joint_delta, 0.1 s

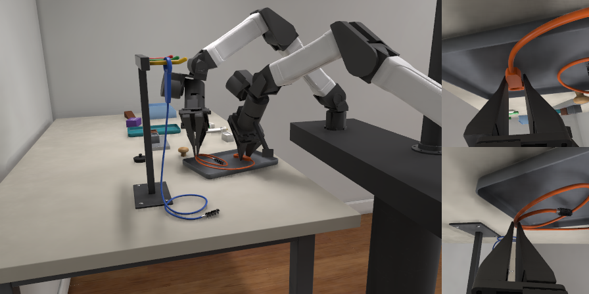R joints 4 43 79 46 50 -69, 527 -190 45, 12 65 -75, -98 22 3, 4. L joints 55 60 56 29 76 -19, 387 -205 18, 13 -59 -79, 98 22 0, 20. Camera 643 805 331, -18 -95 -26, -98 19 -3

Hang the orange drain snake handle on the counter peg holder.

R500500500500500500498 L500499504498500501496
